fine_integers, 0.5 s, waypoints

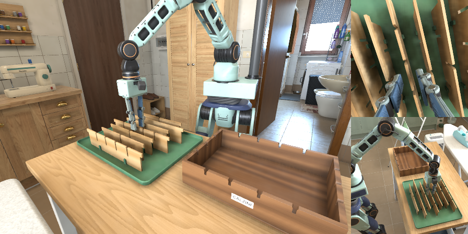R 520 -245 90, 0 0 -100, 98 -19 -1, 29. Base. Camera 1035 201 364, -83 -43 -36, -45 89 -4
51984,-24546,8989,-24193,-19941,8,2946,0,0,0

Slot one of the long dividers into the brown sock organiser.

51972,-24568,7507,-24216,-19959,-14,2947,-13,11,0
